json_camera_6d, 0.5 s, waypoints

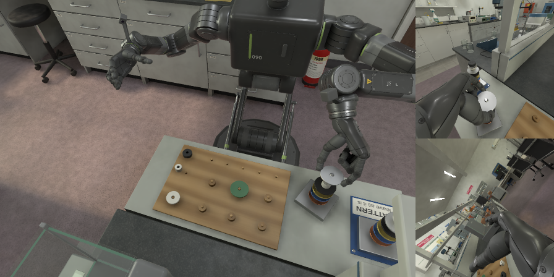R -227 -208 776, 63 48 -61, -76 52 -39, 96, tips 15 -12 123, 21 106 124, 4 106 125, -13 107 122, -28 104 102. L 305 86 630, -35 84 41, -70 -52 48, 32, tips 14 -14 124, 15 -78 125, 6 -45 64, -10 -42 57, -22 -41 52. Base. Camera 1513, -5 -62 -78
{"right": {"position": [-0.227, -0.208, 0.776], "rotation": [-0.129, -0.710, -0.692, -0.762, 0.517, -0.389], "gripper": 0.096, "thumb": [0.015, -0.012, 0.123], "index": [0.021, 0.106, 0.124], "middle": [0.004, 0.106, 0.125], "ring": [-0.013, 0.107, 0.122], "little": [-0.028, 0.104, 0.102]}, "left": {"position": [0.305, 0.086, 0.630], "rotation": [-0.619, 0.117, -0.777, -0.703, -0.524, 0.481], "gripper": 0.032, "thumb": [0.014, -0.014, 0.124], "index": [0.015, -0.078, 0.125], "middle": [0.006, -0.045, 0.064], "ring": [-0.010, -0.042, 0.057], "little": [-0.022, -0.041, 0.052]}, "base": [0.000, 0.000, 0.000]}

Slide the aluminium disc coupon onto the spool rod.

{"right": {"position": [-0.227, -0.208, 0.776], "rotation": [-0.129, -0.710, -0.692, -0.762, 0.518, -0.389], "gripper": 0.096, "thumb": [0.015, -0.012, 0.123], "index": [0.021, 0.106, 0.124], "middle": [0.004, 0.106, 0.125], "ring": [-0.013, 0.107, 0.122], "little": [-0.028, 0.104, 0.102]}, "left": {"position": [0.306, 0.106, 0.655], "rotation": [-0.619, 0.117, -0.777, -0.703, -0.525, 0.481], "gripper": 0.029, "thumb": [0.014, -0.015, 0.124], "index": [0.015, -0.077, 0.125], "middle": [0.006, -0.045, 0.064], "ring": [-0.011, -0.041, 0.058], "little": [-0.021, -0.041, 0.052]}, "base": [0.000, 0.000, 0.000]}
